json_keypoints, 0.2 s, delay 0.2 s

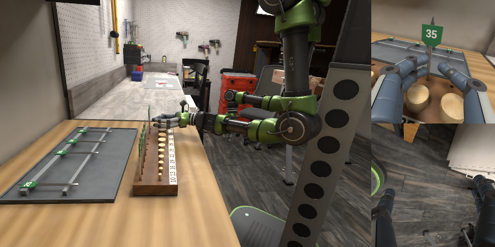R 416 -230 691, 37 -5 -93, 84 -41 36, 126, tips 0 -75 146, 12 74 147, -12 74 147. L 481 311 883, 58 81 -4, 81 -58 4, 14, tips 0 16 145, 12 -15 146, -12 -15 147. Base. Camera -89 927 1177, 53 -78 -34, -81 -58 6
{"right": {"points": [371.2, -224.3, 802.4, 354.6, -200.2, 665.0, 477.3, -259.7, 717.4], "thumb": [0.0, -74.9, 145.6], "index": [11.5, 73.7, 146.7], "middle": [-11.5, 73.7, 146.7]}, "left": {"points": [410.8, 213.4, 887.5, 494.7, 300.7, 883.3, 466.8, 320.7, 882.1], "thumb": [0.0, 16.5, 145.4], "index": [11.5, -15.3, 146.4], "middle": [-11.5, -14.9, 146.9]}, "base": [0.0, 0.0, 0.000]}

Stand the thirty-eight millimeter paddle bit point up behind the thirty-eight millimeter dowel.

{"right": {"points": [371.2, -224.2, 802.4, 354.6, -200.0, 665.0, 477.3, -259.6, 717.4], "index": [11.5, 73.6, 146.7], "middle": [-11.5, 73.6, 146.7]}, "left": {"points": [447.4, 213.4, 901.4, 548.3, 279.6, 889.2, 525.1, 304.9, 884.3], "thumb": [0.0, 16.6, 145.4], "index": [11.5, -15.4, 146.3], "middle": [-11.5, -15.0, 146.8]}}
